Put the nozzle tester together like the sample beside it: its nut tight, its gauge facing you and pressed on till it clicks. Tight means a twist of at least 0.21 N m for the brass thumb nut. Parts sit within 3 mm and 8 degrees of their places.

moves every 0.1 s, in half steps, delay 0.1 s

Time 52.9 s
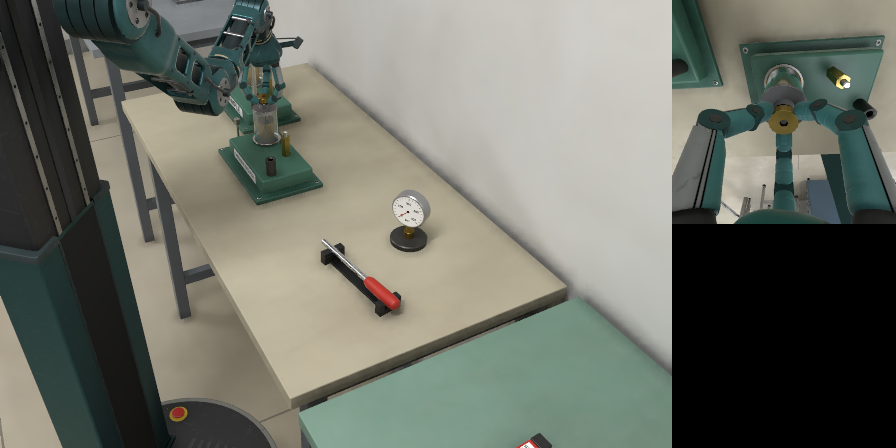C537 R458681614500600500490500401025t500479652i518510652m482511652e439638535

R500498500500498500500t500507497i492495496m508495496
R500496500500494500500t500499500i501500500m499500500
R502496501500492500500t500499500
R500498500500486500500t500498500i501501500m499501500
R501500498500450500500t500498500i501501500m499500500
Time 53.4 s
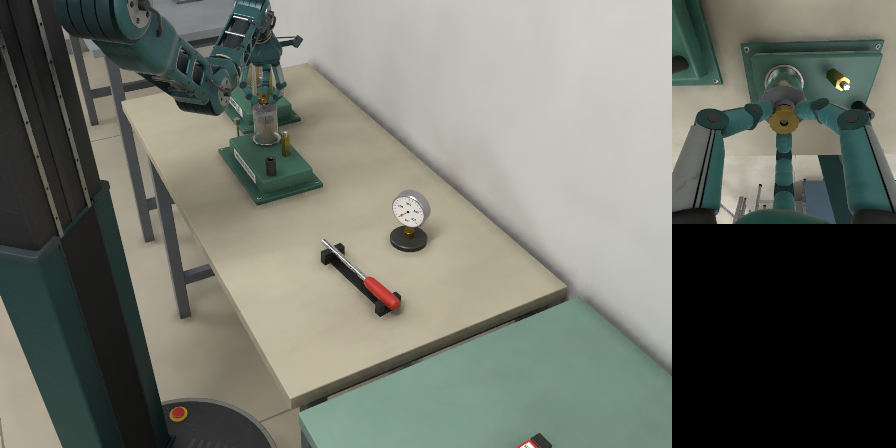C537 R458680615500600500494500400030t500477653i520511652m479512653e439638535

R500500497500412500500t500495500i505503500m496502499
R501500498500392500500t500495500i505503500
R502500501500388500500
R502500501499386502500m498501500
R499500502499392502500t500504500i498499501m502499501
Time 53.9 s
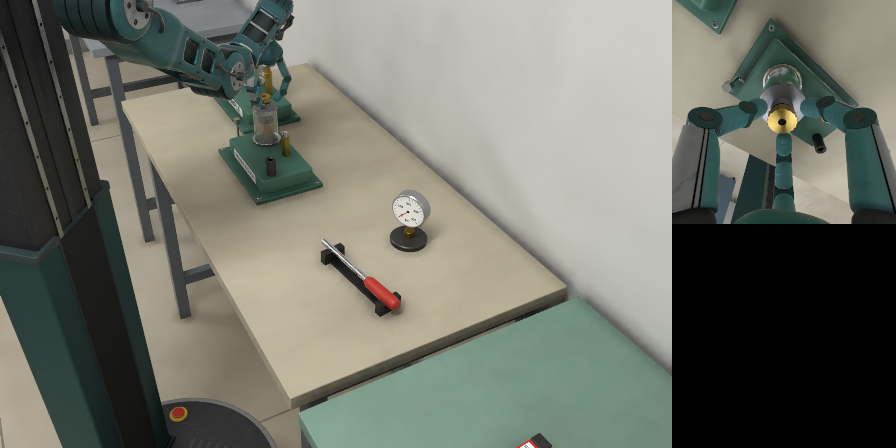C537 R458680614501600500568499427041t500471653i525514652m475514652e445631539

R497498500500418503500t500510500i492496501m507496501
R498498499502450501500t500503499i497498499m502499499
R501498498500476500500t500511496i486492494m514492494
R501500498500498500500t500519490i477487486m523487486
R501500498500532500500t500526487i471483481m529483481
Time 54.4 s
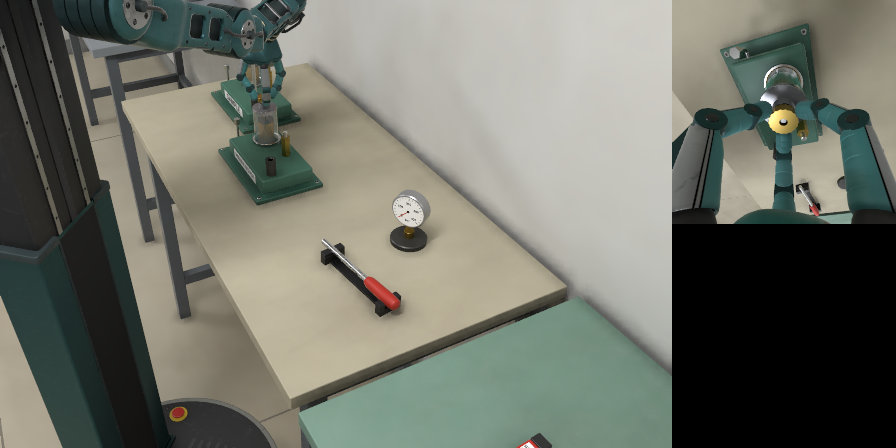C537 R458681614500600500596500471028t500478652i519511651m481511651e450615548

R501498498500562500500t500522489i475485484m526485484
R501498498500584500500t500517492i481489489m520488489
R501498498500596500500t500519491i478487487m522487487
R501498498501602498500t500522489i476486484m525485484
R501498498501602498500t500524487i473484481m528484481
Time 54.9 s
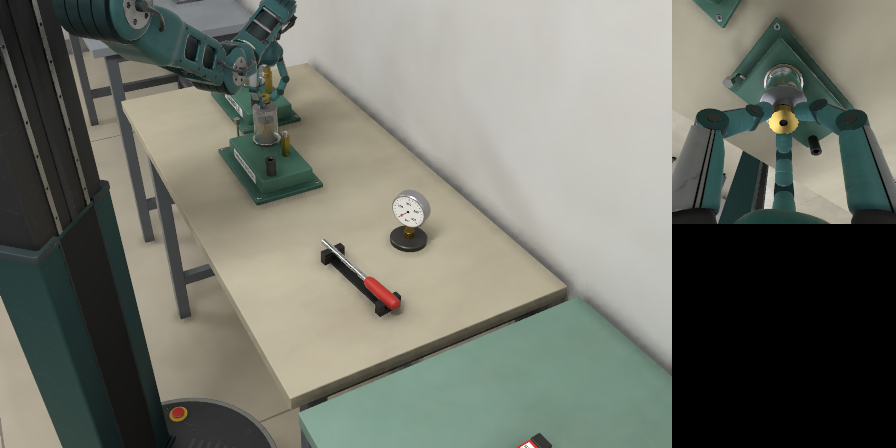C537 R458681614500600499560500420026t500479652i518510651m481511651e446629540

R500498500502582501500
R500498500502542501500i473484482
Rt500521489i476486484m525485484
Rt500516492i481489489m520488489
Rt500519491i479487487m523486487
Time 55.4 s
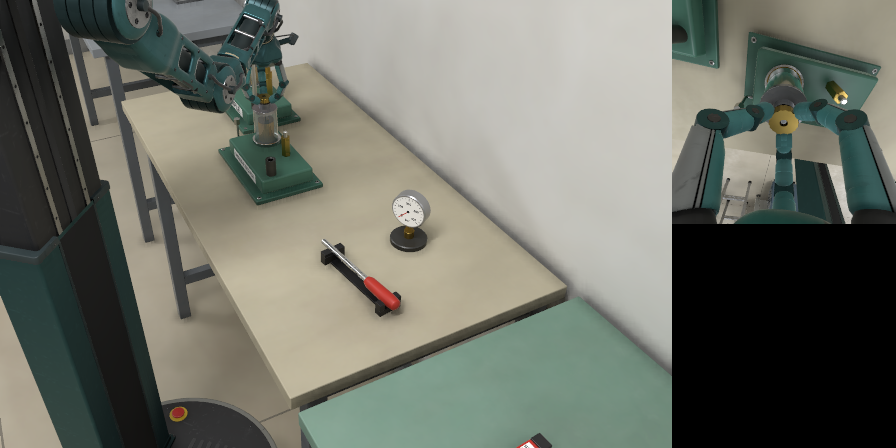C537 R458681614499600500518500402026t500479651i518510651m481511651e441637535

R500498500498516499500t500522488i474485483m527484482
R500498500498544499500t500517492i481489489m521487488
R500498500500550500500m520488489
R500498500503530500500
Rt500516492
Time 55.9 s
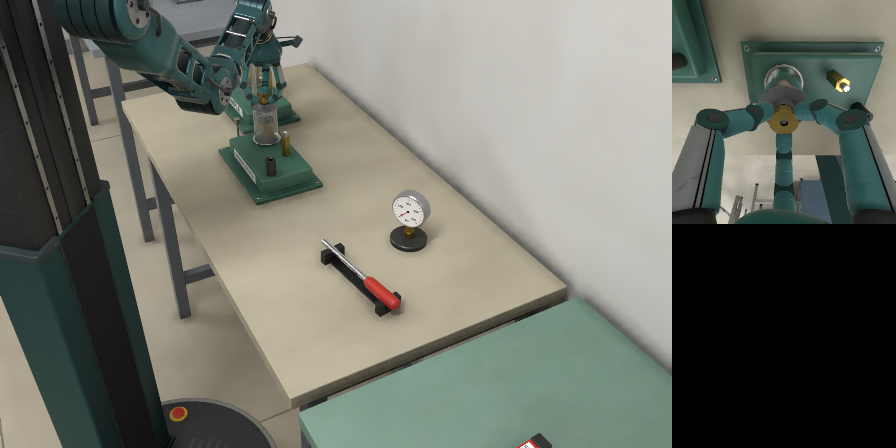C537 R458681614499600500493500400026t500479651i518510651m481511651e439637535

R500498500t500517491i480488488m522487487
Rt500520490i477487486m525485485
Rt500522488i474485483m527484482
Rt500518492i479488488m522487487
R500498500500496500500t500506498i492496497m508495497
R500498500500494500500t500499500i501500500m499500500
R500498500500494500500t500499500m499501500
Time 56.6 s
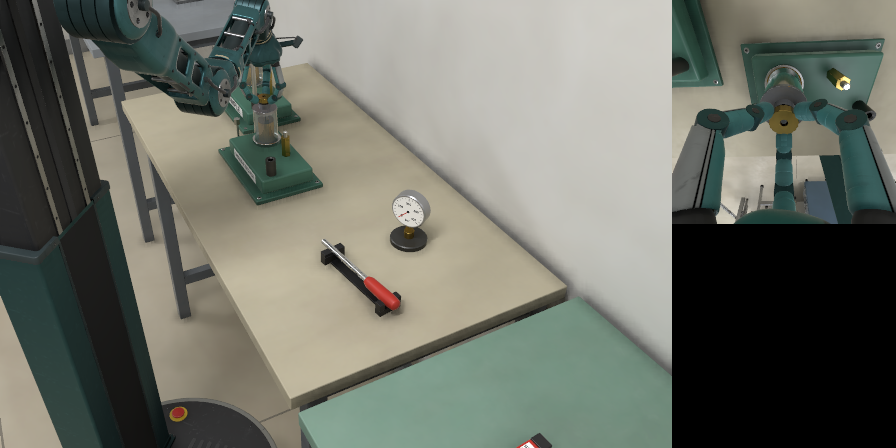C537 R458681614500600501492501400026t500479652i518510651m481511651e439638535

R500500500498486499500t500498499i501501499m499501499
R500500500498452499500t500498499i501501499m499501499
R501500498499416502500t500496500i503502500m497502500
R501500498499396502500t500497500
R501500498500390500500i503502500
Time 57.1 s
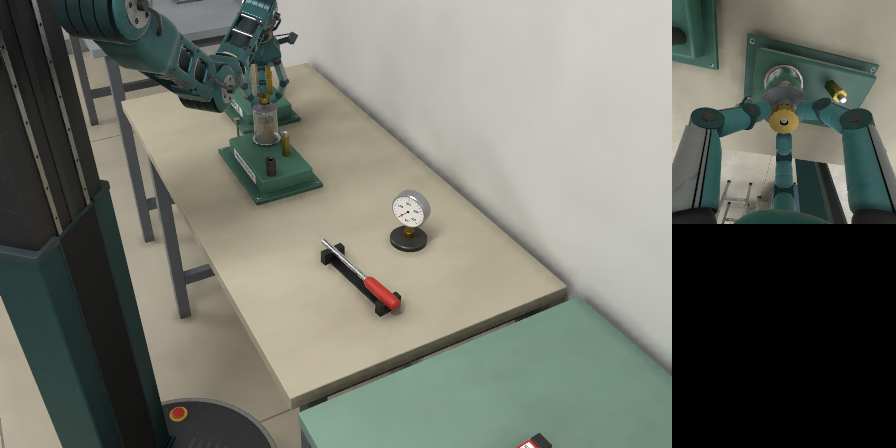C537 R458680614500600499525499403033t500475651i521512651m478513651e442636536

R502500501502390501500t500498501i502501501
R502500501500394503500t500501501i500500501m500500501
R499498502500420503500t500507501i494497501m506497501
R498498499500450500500t500503500i499499500m502499500
R500500497500476500500t500507497i491495496m509495496
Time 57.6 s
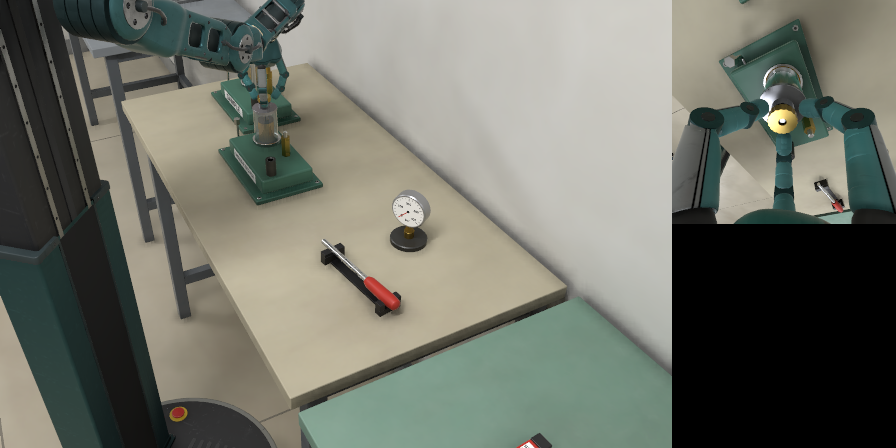C537 R458680615500600500591500460036t500475652i522513652m477513652e450619546

R501500498500498500500t500515493i481489490m519489490
R503498500500534500500t500524488i471483482m528484482
R501498498500566500500t500524488i472484482m528484482
R501498498500588500500
R501498498500596500500
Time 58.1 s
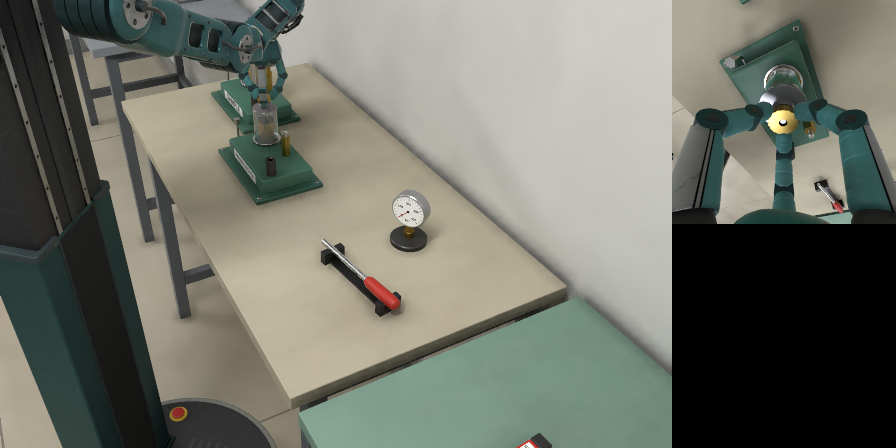C537 R458681615500600500586500449026t500479651i517510651m481511651e449623544

R501498498501600498500
R500498497501600498500
R500498500500572500500
R500498500500534500500
hold
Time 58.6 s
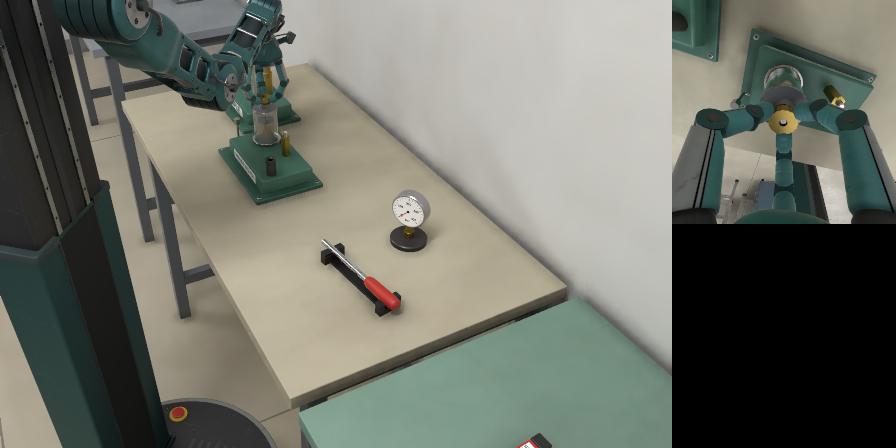C537 R458681614500600500524500403025t500479651i517510651m481511651e442636536

hold
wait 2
R500496500
R500494497
hold
hold
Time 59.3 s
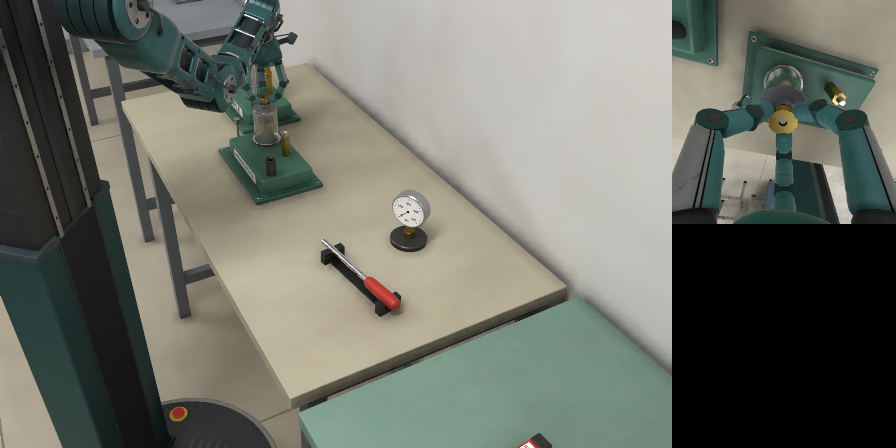C537 R458681614500600500521500402026t500479651i517510651m481511651e441636536

R500494497500532500500
R500494497500556500500
R498494499501546498500
R500496500501520498500
hold
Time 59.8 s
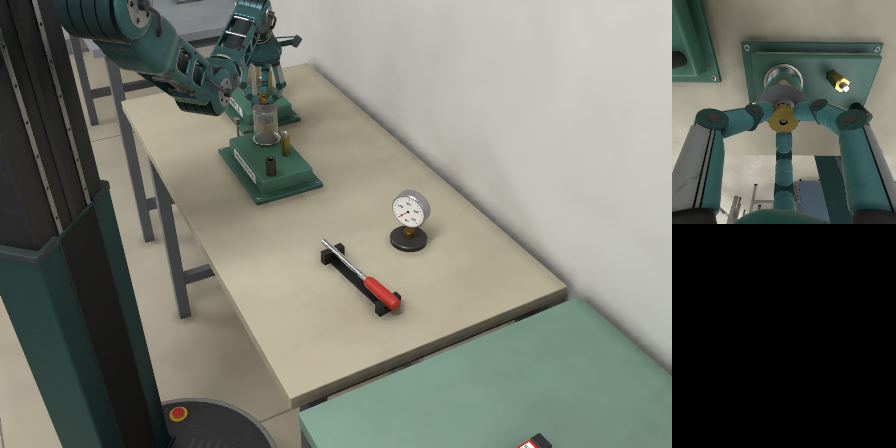C537 R458680614500600500495500400026t500479652i518510651m482511651e439638535

R501496498500504500500
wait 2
Rt500518491i478488487m521487488
Rt500506498i492495497m508495497
Rt500499500i501500500m499500500
Rt500499500
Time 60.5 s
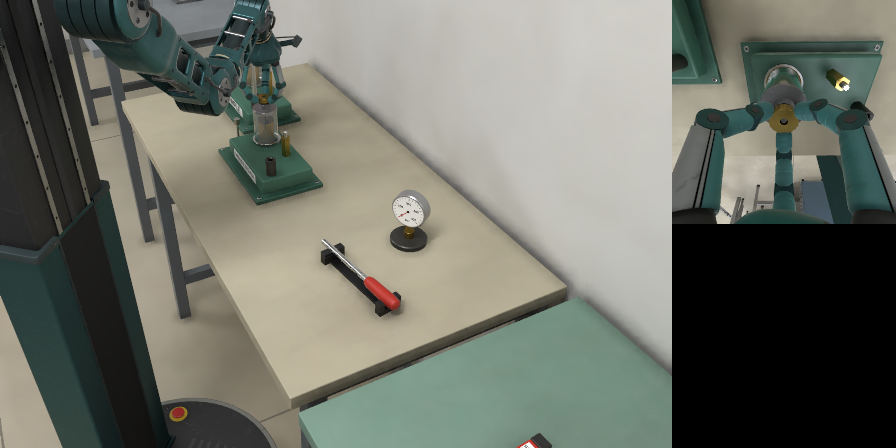C537 R458680614500600500494500400026t500478652i518510651m481511651e439638535

Rt500499499i501501499m499501499
Rt500498499i502501499m499501499
Rt500494500i506503500m496502500
Rt500492501i507504501m493504501
Ri506504501
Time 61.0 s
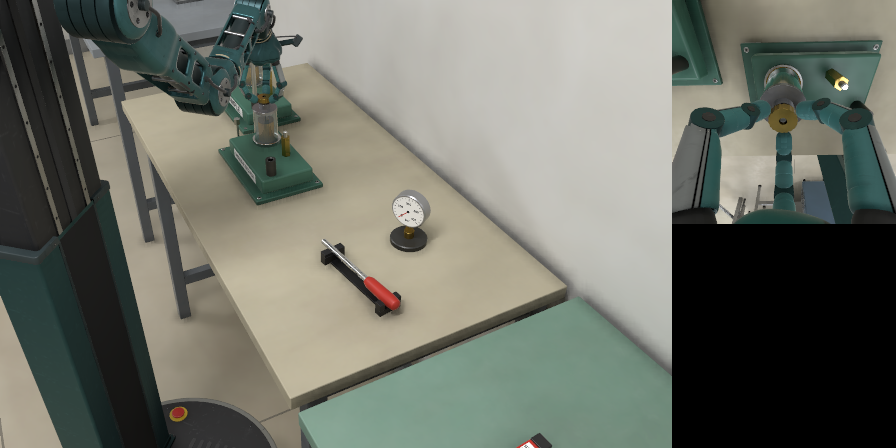C537 R458680614500600500493500400034t500474652i521512651m478513651e439638535

Rm496502501
Ri502501501
hold
R500496500
R501480498
R503462495503500500500t500497500i503501500m498501500
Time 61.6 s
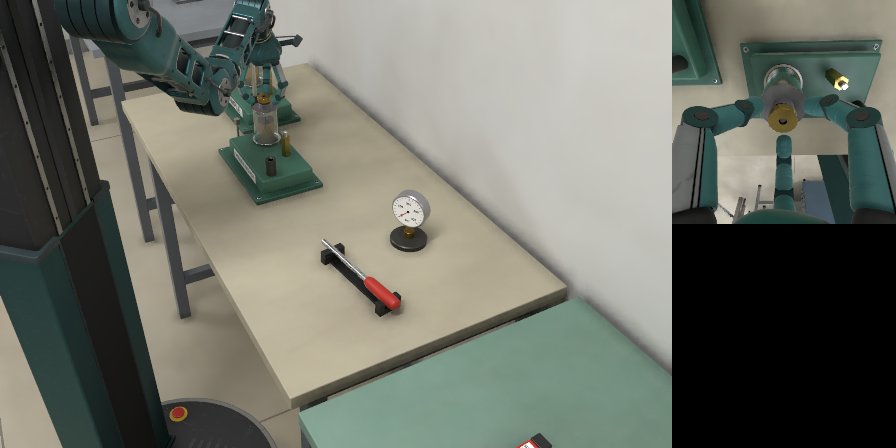C537 R458680614500600500493500400048t500468653i528516653m472516652e439638535

R518462478510496497500t500492500i507504500m493504500
R536472459517492493500t500490500i509505500m492505500
R556482439524490487500t500493500
R569488427529488484500
R578496418528486481500
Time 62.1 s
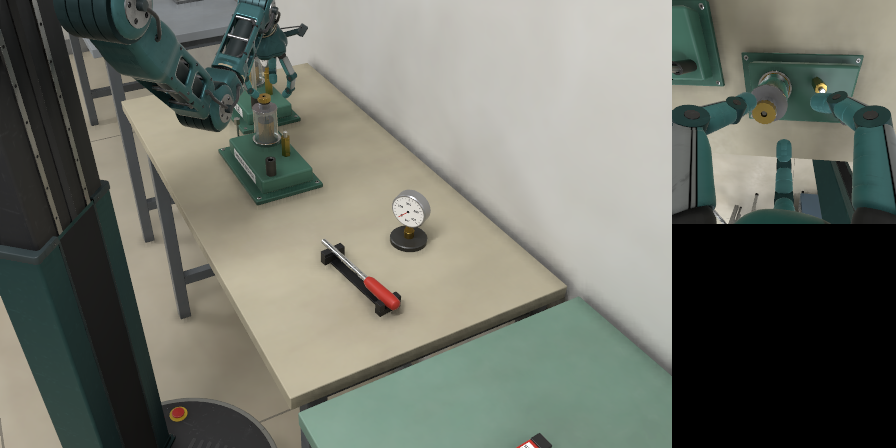C537 R465672607505599512498512401065t500458653i535520653m465520652e440644527

R580500415525486479500
R579504416519486477500
R581506417515488476500
R581508417509488477500
R579508419503488478500
